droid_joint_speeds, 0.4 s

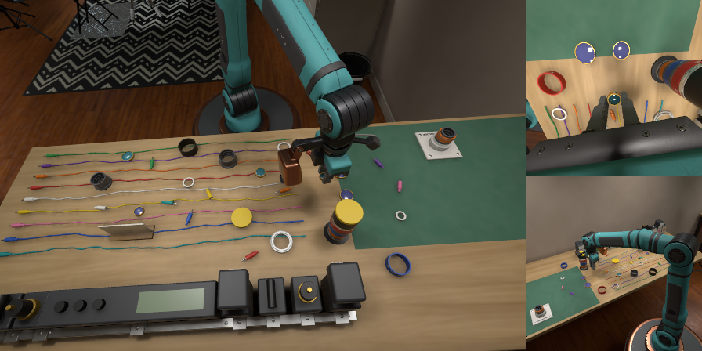R joints -28 4 106 0 70 104, 611 290 859, 0 0 -100, 97 23 0, 23. Base. Camera 961 160 1432, -52 -5 -85, -2 100 -5

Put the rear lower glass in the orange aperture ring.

[-0.37, 0.09, -0.12, 0.00, 0.05, -0.27, 0.82, 0.000, 0.000, 0.000]
